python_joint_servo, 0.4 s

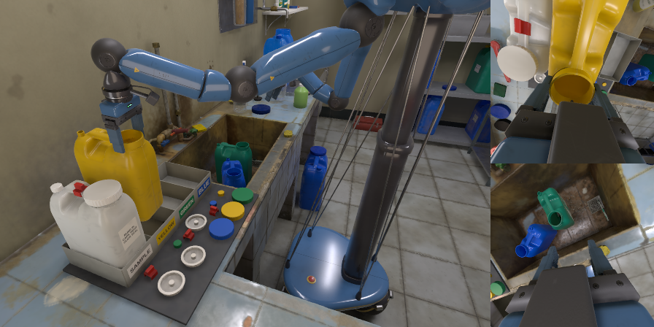R joints 12 1 127 5 -107 7, 471 -281 555, 36 1 -93, -27 -96 -11, 60. L joints 37 63 50 5 -111 -31, 614 599 698, 9 -4 -100, 7 -100 5, 76. Torso joints 826. Base. Camera 66 1099 1039, 32 -78 -53, -93 -37 -1
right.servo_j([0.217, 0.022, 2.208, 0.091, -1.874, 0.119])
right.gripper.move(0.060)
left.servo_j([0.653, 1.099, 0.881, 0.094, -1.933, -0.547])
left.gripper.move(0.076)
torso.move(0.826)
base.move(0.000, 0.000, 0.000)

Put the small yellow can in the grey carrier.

right.servo_j([0.218, 0.021, 2.209, 0.092, -1.875, 0.118])
left.servo_j([0.639, 1.164, 0.740, -0.003, -1.916, -0.632])
left.gripper.move(0.066)
